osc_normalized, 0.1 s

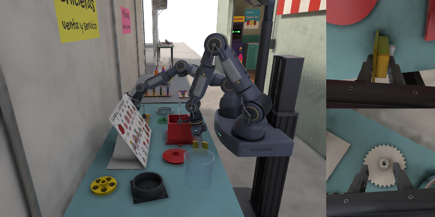R 734 -287 57, 46 31 -83, 56 -83 0, 45. L 289 104 54, -20 6 -98, -29 -96 0, 25. Base. Camera 484 1148 641, 0 -94 -34, -100 1 -2

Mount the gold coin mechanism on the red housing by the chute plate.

[0.000, 0.000, 0.000, 0.000, 0.000, 0.000, 0.19, -0.003, -0.001, 0.049, 0.000, 0.001, -0.014, 1.00, 0.000, 0.000, 0.000]
